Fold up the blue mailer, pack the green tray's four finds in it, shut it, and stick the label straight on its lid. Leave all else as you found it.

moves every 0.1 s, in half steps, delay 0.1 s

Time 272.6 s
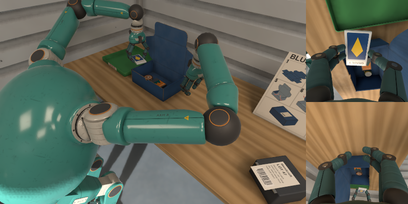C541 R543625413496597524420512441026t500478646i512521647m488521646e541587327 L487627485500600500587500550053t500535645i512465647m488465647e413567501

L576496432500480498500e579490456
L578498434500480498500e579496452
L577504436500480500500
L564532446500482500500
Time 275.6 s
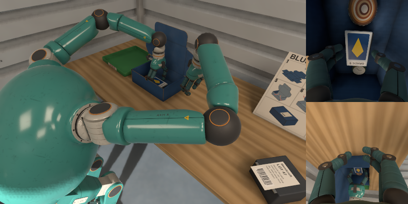C541 R543625413496597524420512441026t500478646i512521647m488521646e541587327 L510647464500600500574500568070t500545646i512458647m488457647e439575488

R494500503 L483402512496500497500t500488500
R465502529498498500500 L462422537489500489500t500488500i500512500m500512500
R434506555496496499500e512492559 L439444556480500482500t500498499i500502499m500502499
R420508569494496499500 L426456568475500479500t500490498i500508499m500508499
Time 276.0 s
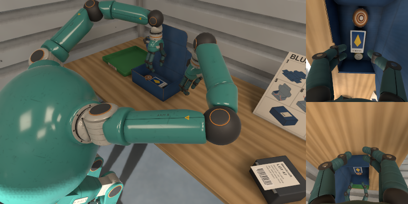C541 R538625417496597524421511440026t500478646i512521647m488521646e542586334 L504625469506600494574500568045t500532646i512470647m488470647e423566495

R418506567494496499500 L424460568475500477500t500498500i500502500m500501500
R420508565496496501500 L426462566475500477500t500490498i500508499m500508499
R420508565496496501500 L430460565473500477500t500500501i500501500m500502500
R420508567496496499500e490490596 L446458563473500477500t500495499i500504499m500505499
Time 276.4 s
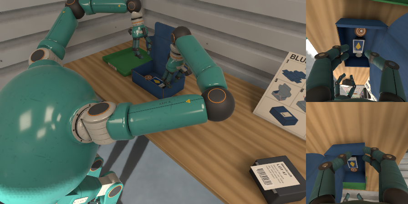C541 R522627430496598520423509437026t500478646i512521647m488521646e543586348 L490617482522595477573499568036t500527645i512474646m488473646e403569505

R422508566496494499500t500501500 L463456559473500477500t500502502i500499501m500499501
R425514562496494501500t500504498i500497499m500498499 L484454550473500477500t500502501
R432524555496496501500t500501500i500498500m500498500 L502454544473500475500i500498501
R456538538498498500500t500503499i500497499 L515454540473500475500i500499500
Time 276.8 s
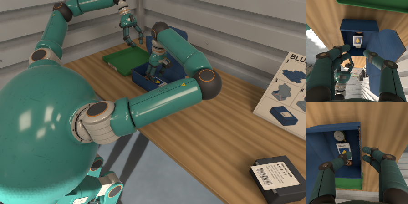C541 R505629444496599516425508434024t500479645i512521647m488521646e540585369 L482606495538583459573500568033t500526646i512475647m488475646e387575509

R480552517t500506499i500496499m500496500e497518521 L521454538473500475500
R494560503t500499500i500501500m500500501 L527454535473500475500e517512504
R500556500500500500500t500502501i500498501m500497501 L527452535473500475500
R500534500t500503501i500497501m500496500 L527452537472500473500
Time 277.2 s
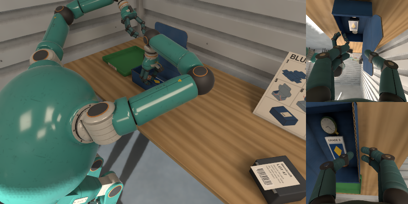C541 R499641449496599515426507433018t500482645i512518646m488518647e539590377 L487594504553561442574501568035t500527646i512474647m488474647e389579511

R500512500t500504501m500495500 L527456537473500475500
Rt500505500i500495500m500494500 L527454535473500475500
Rt500505500i500495500m500495500 L526456531475500475500
Rt500505500i500495500m500495500 L517474520484500484500
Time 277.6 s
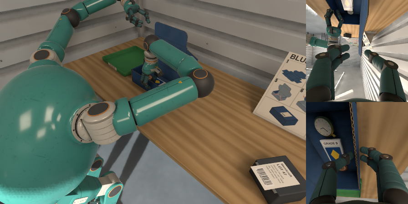C541 R499644449496599515426507433010t500487646i512514647m488513647e539591377 L493583511562537431574501568035t500527646i512474647m488474647e397583512

Rt500505500i500495500m500494500
R500500500t500505500i500495500m500494500
Rt500504500i500494500m500499500
Rt500504498i500497498m500496498 L500500500
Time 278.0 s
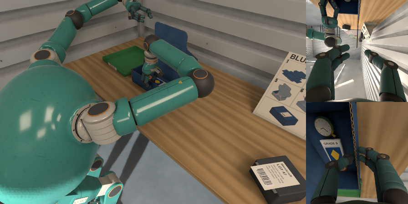C541 R499644449496599515426507433000t500491646i512509647m488509648e539591377 L494581513564531430574500567035t500527646i512474647m488474647e398584512

Rt500511494i500491496m500490495
Rt500518489i500486492m500483492
Rt500520488i500484492m500482491
Ri500484492 B499499499
B496496494
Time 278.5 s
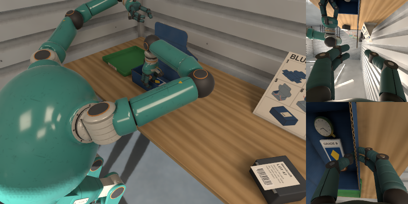C541 R499644449496599515426507433000t500493645i512508646m488508647e539591376 L494581513564531430574500568035t500527646i512474647m488474647e398584511

Rt500519489m500483492 B491490485
B484483474
B478476464
Ri500487494 B473471457
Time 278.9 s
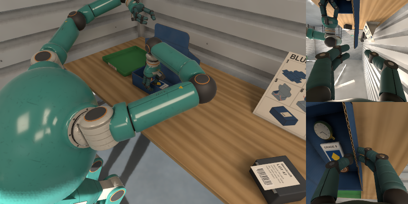C541 R503644437497599515422507437000t500493645i512506646m488509647e539591358 L502581501560531426578501563035t500527646i512474647m488474647e408584502

B471469453
B470469452
B471470453
B474473457
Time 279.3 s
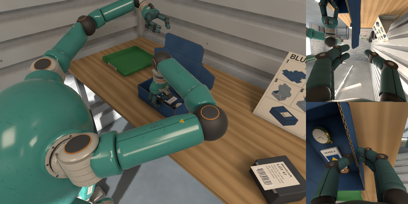C541 R510644404499599516414507449000t500493645i512506646m488509647e534591320 L518581467549531418586500551035t500527646i512474647m488474647e426584482

Rm500481491 B478477464
B484483474
B491490485
hold
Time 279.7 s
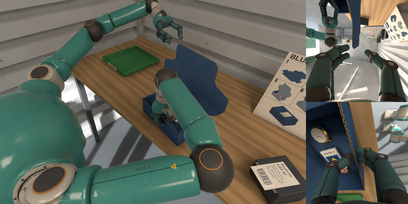C541 R512644380500599516410507458000t500493645i512506646m488509647e529591298 L526581442541531414590500543035t500527646i512474647m488474647e434584469

hold
hold
hold
hold
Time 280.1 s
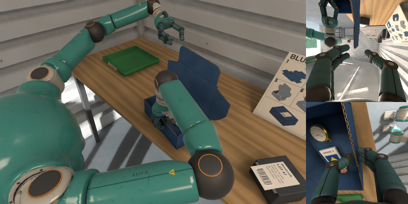C541 R512644380500599515409507458000t500493645i512506646m488509647e529591299 L527581443540531414590500543035t500527646i512474647m488474647e434584470

hold
hold
R500500500 L505512473500492502500t500498500i500501500m500502500
L508524449498484502500t500494499i500504499m500505499
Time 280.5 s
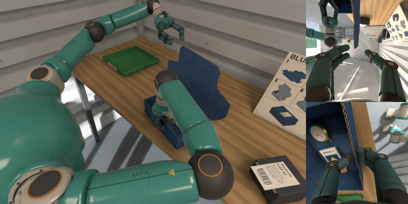C541 R512644380500599515409507458000t500493645i512506646m488509647e529591299 L527582440542531415590501545035t500527646i512474647m488475647e432584470

L509526444498486502500t500495500i500505500m500505500
L514522452498490502500t500495500i500505500m500505500
L519518459t500496500i500504500m500504500
L518514467t500495500i500505500m500505500
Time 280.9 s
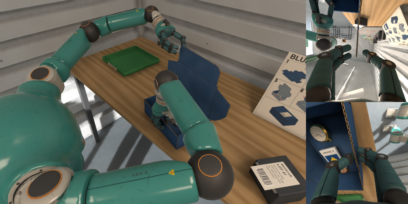C541 R512644380500599516409507458000t500493645i512506646m488509647e529591299 L530587429548531418586503551024t500521645i512479646m488480647e428585472

L512508480i500505500
Lt500493498i500505499m500506499
Lt500499500i500502500m500501500
Lt500496499i500503499m500504499
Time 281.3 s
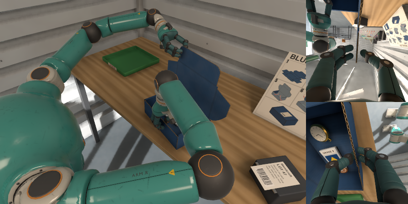C541 R512644380500599515409507458000t500493645i512506646m488509647e529591299 L532588427548531418586503551014t500515645i512484646m488485646e430586472

Lt500499501i500502501m500502501
Lt500497501i500504501m500504501
Lt500497501m500504501
Lt500496500i500505500m500506500
Lt500495500i500506500m500506500
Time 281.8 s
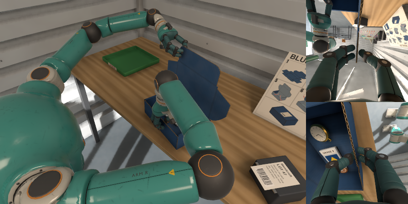C541 R512644380500599515409507458000t500493645i512506646m488509647e529591299 L531588427548531418586503551005t500511646i512488647m488490647e429586472

Lt500495500i500506500m500506500
Lt500498500i500506499m500501499
Lt500493496i500505497m500507496
Lt500485492i500510494m500513493
Lt500479488i500515492m500517491
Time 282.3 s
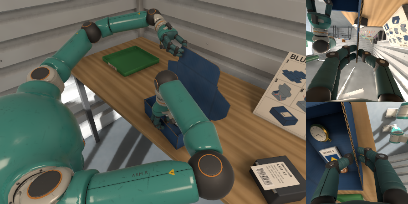C541 R512644380500599515409507458000t500493645i512506646m488509647e529591299 L532588427548531418586503551000t500509645i512493647m488493647e430586472

Lt500481489
Lt500481489
hold
L500500500502500498500
L494500497508500487500
L487500494515500474500
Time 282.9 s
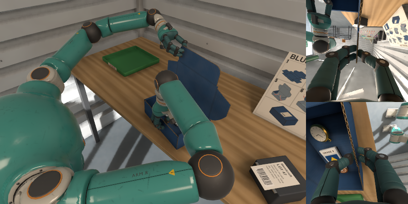C541 R512644380500599515409507458000t500493645i512506646m488509647e529591299 L532588427549531418586500551000t500507645i512493646m488493646e428586473

L487500492518500469500
L487502494518500469500
L487504494518500469500m500515494
L487506492518500469500
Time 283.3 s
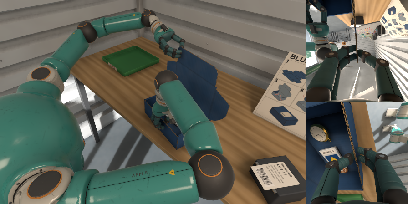C541 R512644380500599516409507458000t500493645i512506646m488509647e529591299 L529588425556530422583475550000t500508645i512492646m488495646e422587475

L487508494520500467500i500517492m500513494
L489510493520500467500e469504508
L489512493518500469500e470500506
L489516493518500469500e475510507
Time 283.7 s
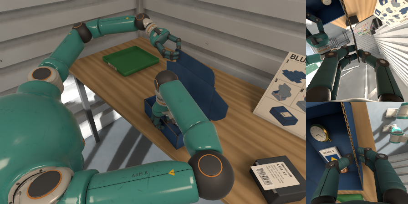C541 R512644380500599516409507458000t500493645i512506646m488509647e529591299 L526588424563526427574449544000t500509645i512491646m488496646e415587477

L491518495520500469500m500510495e477512507
L491520495520500469500
L493522495520502469500
L493524495520502469500
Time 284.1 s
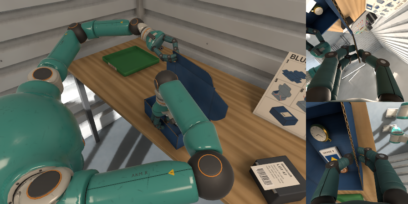C541 R512644380500599516409507458000t500493645i512506646m488508647e529591299 L523590422568521430559427536000t500509645i512491646m488497645e410590478

L496526497518500469500
L496524497518500469500
L498524496520500469500
L498524496520500469500
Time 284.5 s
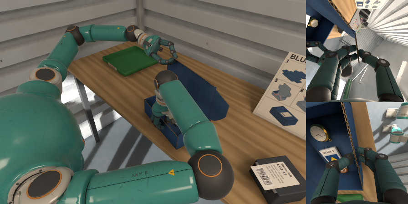C541 R512644380500599516409507458000t500493645i512506646m488508647e529591299 L522592421572515432542413526000t500509645i512493646m488496646e407593479

L498524496519502471500
Ri500488494m500480490 L499524496519502471500
L504524498518502469500
L506524499518502469500
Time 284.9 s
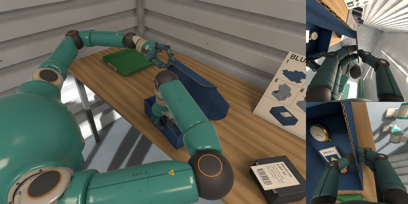C541 R512644380500599515409507458000t500493645i512506646m488508647e529591299 L521596421575506434517402510000t500509645i512493646m488496646e405601480

L508524501518500469500
L510522503518500469500t500479488i500514493
L512522502518502469500
L512522502518502469500
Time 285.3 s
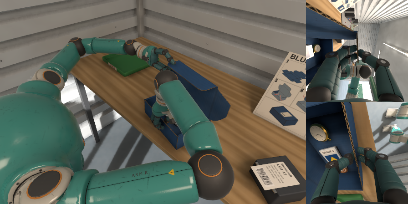C541 R512644380500599515409507458000t500493645i512506646m488508647e529591299 L522600422575498434494400496000t500509645i512493646m488495646e407612480

L513522504518500469500
L515522506518500467500
L515522508518500467500
L515522508518500469500
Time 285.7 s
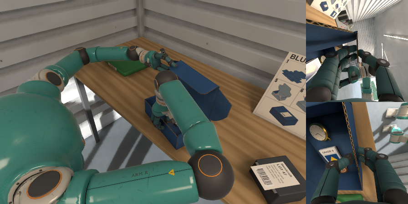C541 R512644380500599515409507458000t500493645i512506646m488508647e529591299 L525603423574489433470406483000t500509645i512493646m488495646e410625478

L517520508518500469500
L517520508517500472500
L511516505510500483500
hold
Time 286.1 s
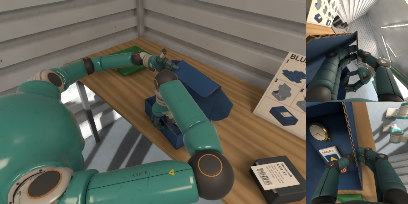C541 R512644380500599515409507458000t500493645i512506646m488508647e529591299 L527606424571482432451418471000t500509645i512493646m488495646e414635475

hold
L502504500499502504500
L498500496492502513500
L491494495485500526500e482456516
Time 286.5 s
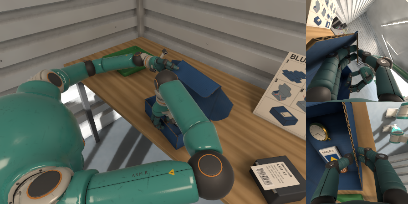C541 R512644380500599515409507458000t500493645i512507646m488508647e529591299 L527606424571483431452417471000t500508645i512493646m488495646e414634476

L489490493482500533500e478438521
L489488491480500533500
L489488493480500533500
L489486493482500533500
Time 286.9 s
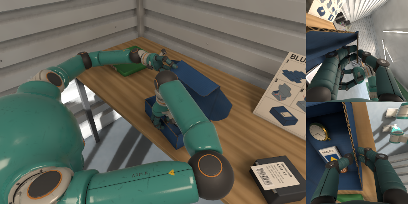C541 R512644380500599515409507458000t500493645i512506646m488508647e529591299 L525604423573489433469407481000t500508644i512494646m488494646e410624479

L491486495482500531500
L491486495482500531500
L494486497482498531500
L494484497482498531500t500484492i500510496m500510496
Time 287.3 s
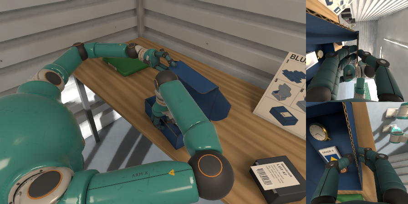C541 R512644380500599515409507458000t500493645i512507646m488508647e529591299 L523600422575498434494400496000t500508644i512494646m488494646e407609480

L496488499485500524500t500494498i500504499m500503499
L498492500488500520500t500501500i500499500m500499500
L498492500490500517500t500502500i500498500m500498500
L500492500492500515500t500503499i500497499m500497499
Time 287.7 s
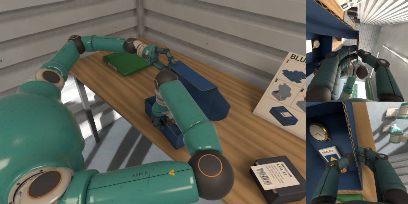C541 R512644380500599515409507458000t500493645i512507646m488508647e529591299 L522598421575504434512401507000t500510645i512492646m488493647e406602480

L500492500492500515500t500503500i500496500m500496500
L500492500490498515500t500512500i500488500m500487500
L498492502490498515500t500514500i500489501
L498492502492500515500t500509500
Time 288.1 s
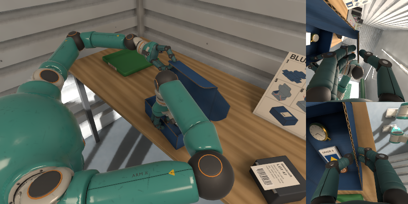C541 R512644380500599515409507458000t500493645i512507646m488508647e529591299 L522597421574508434522403514010t500515645i512488646m488488646e406599480

L500494502495500509500t500502500
L500498500i500498500
hold
hold
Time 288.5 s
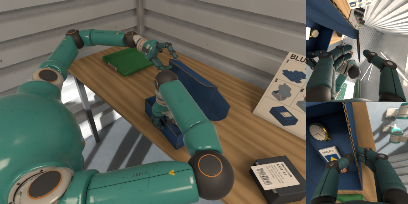C541 R512644380500599515409507458000t500493645i512507646m488508647e529591299 L522596421574510433529406517026t500523645i512479646m488479646e406597480

L476498521511510493500t500503500i500496500m500496500
L455494540520520485500e466494500
R492500501500502500500 L455494544524522483500e474492499
R484500500500506500500 L469492538524522483500
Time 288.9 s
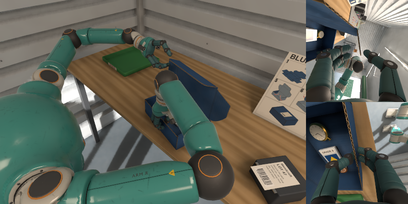C541 R511644380500599515409507459000t500493645i512507646m488508647e529591299 L514595428567513427521402503032t500525645i512476647m488476646e401596480

R480500499500506500500 L484494532524522485500
R482500498500506500500t500515492i500491496m500485493 L493494525526522485500
R490500499t500505498i500497499m500495498 L501494520526522483500
R496500501t500499500i500501500m500501500 L503496520524522483500
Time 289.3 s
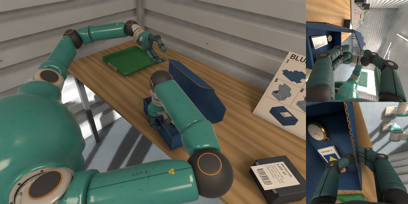C541 R508644380501599516408507462000t500493645i512507646m488508647e529591300 L512594433558519421510402484033t500526645i512476647m488475646e403597480

Rt500498500i500502500m500502500 L505496520524522485500
Rt500497500i500503500m500503500 L506494519526520485500
Rt500497500i500504500m500504500 L506492517526520485500
Rt500487500i500512500m500512500 L506494517524522485500
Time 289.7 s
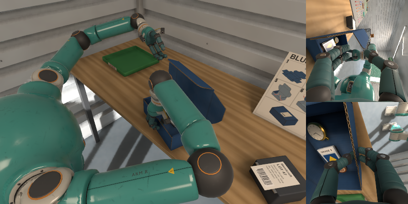C541 R508644380501599515408507463004t500489645i512510646m488511647e529591300 L513593438546529416491407463033t500526645i512476647m488475646e414598479

Rt500489500m500510500 L506494517524522483500
R500494500t500497500i500503500m500502500 L506494517524520483500
R500464500t500494500i500507500m500506500 L506494517526520485500
R502430498t500493500i500507500m500507500e492462499 L506494517526522485500
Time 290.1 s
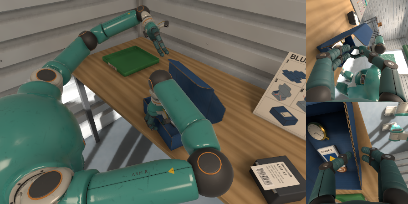C541 R508641380501599515408507463021t500480646i512518646m488519647e528590300 L514592442537540416473418449033t500526645i512476647m488475646e424597476

R512418486502500502500t500493500i500508500m500507500e492458481 L506494515526522485500
R525426473506498503500 L506498513524520485500t500501500i500499500m500499500
R539440459509496507500 L507500511524520485500
R550448449511496507500 L507500511526522485500
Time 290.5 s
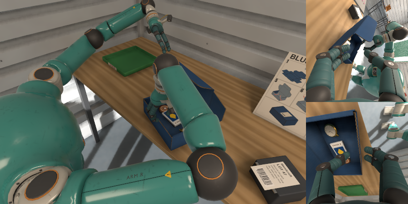C541 R513625375498598520408506462035t500474646i512526646m488525647e527583292 L515591445529551419455433441034t500526645i512475647m488475646e433593472

R553452445511496507500 L507502509526522483500i500499500
R551454445511496509500 L505502507524522483500
R554454449511496509500e488496441 L505502507524520485500
R558454452511496509500 L507504507526520485500
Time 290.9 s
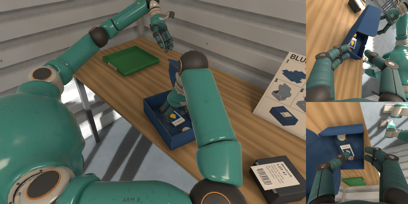C541 R524614363491596528409504459035t500473646i512526646m488526647e525584277 L516592447524563426438451439035t500526645i512474647m488475646e439589469

R564456462511496509500 L507506505526522485500
R571460471513498508500 L507506505526522485500
R579464484513498508500 L506506503524520485500
R584468491511500509500 L504506503524520483500
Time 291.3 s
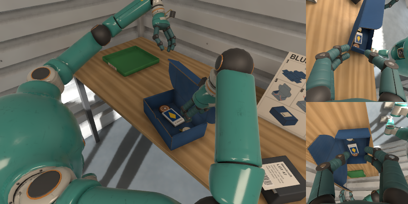C541 R540605357484592537410501457035t500473646i512526646m488526647e525584273 L518594448521574436423471442035t500526645i512474647m488475646e442586466

R583472500511500509500e506496531 L505508505526522483500
R583470502513498506500e505488540 L507508505526522485500
R583470502513498506500 L506506503524520485500
R579474500511500507500 L504506501522520485500
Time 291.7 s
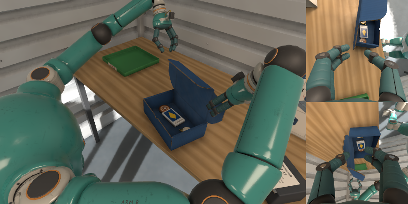C541 R558598357477587545410499456035t500473646i512526646m488526647e526583282 L519595449521582447412492452035t500526645i512474647m488475646e443584465

R548486500506502503500 L502504502515512490500
R516494500
R502498500 L500498500500500500500
hold
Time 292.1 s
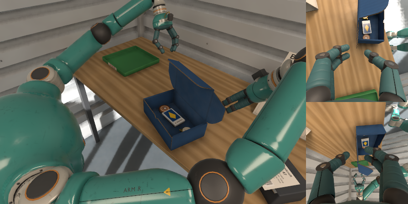C541 R564596357476585547410499457035t500473646i512526646m488526647e526582288 L519596449522585452410499457035t500526645i512474647m488475646e442584465

R500500500500500500500
R500500500
R498504502t500501500m500499500 L500504498
R496520513t500504499i500498500m500496499 L505520489t500497499i500503499m500503499
R493536521t500502500m500498500 L510536481t500498500i500502500m500502500
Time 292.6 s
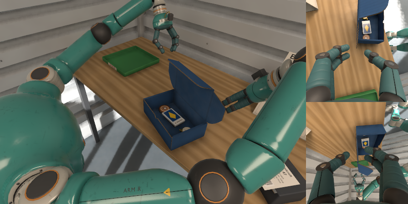C541 R564597357476585547410499457035t500474646i512526646m488526647e526582288 L519596449522585452410499457035t500526645i512474647m488475646e443584465

R491544525498498502500t500504499i500497500m500497499 L511544476500498502500t500496499i500504499m500503499
R491542525t500503500i500497500m500496500 L511544474t500499501i500502501m500502501
R491538523t500504500i500496500m500495500 L509538479t500497501i500504501m500504501
R490534519t500504500i500496500 L508532483t500497501i500504501
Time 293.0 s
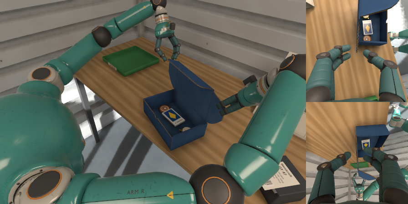C541 R562606363475585546410498456027t500478645i512523646m488521646e528588288 L522606444522585452410498456029t500523645i512477646m488477646e442590467

R492528515t500504500i500496500m500495500 L506528485t500495500i500505500m500505500e495506505
R494524513i500496500 L506526485t500497500i500502500m500502500e497508504
R495514509t500501500i500499500m500499500 L503514492t500493498i500506498m500506498e498506502
Rt500507497i500494498m500494498 Lt500498500i500503500m500503500
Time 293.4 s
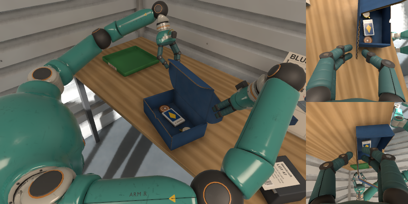C541 R560612366475585547410498456018t500482645i512518646m488516646e528590287 L523611440522585452410498456020t500519645i512482647m488481647e441592468

Rt500501500i500499500m500499500 Lt500494498i500506498m500505498
R500496500t500506499i500495499m500495499 Lt500499501i500502501m500501501
Rt500501502i500498501m500497501 Lt500497501i500504501m500504501
Rt500502501i500497501 Lt500498501i500503501m500503501
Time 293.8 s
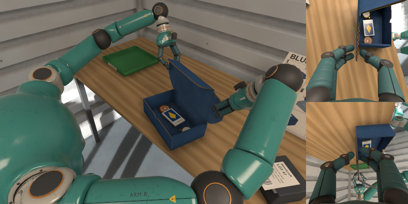C541 R560612366475585547410498456011t500486644i512515646m488513646e529591287 L523612440522585452410498456012t500515645i512486646m488485646e441592468

Rt500502501i500497501m500497501 Lt500496500i500505500m500505500
Rt500504500i500496500m500496500 Lt500495500i500506500m500506500
Rt500504500i500495500m500495500 Lt500495500i500506500m500505500
Rt500504500i500495500m500495500 Lt500496500i500506500m500505500
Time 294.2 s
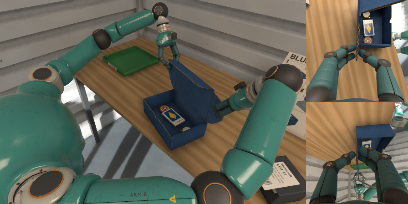C541 R560613366475585547410498456004t500489645i512511646m488509647e529591287 L523612440522585452410498456002t500510645i512491647m488491647e441592468

Rt500502500i500495500m500495500 Lt500497499i500504499m500503499
Rt500499500i500495500m500500499 Lt500489495i500509495m500508496
Rt500506497i500496498m500494497 Lt500482490i500514492m500514493
Rt500514493i500492495m500489494 Lt500480488i500516491m500515492
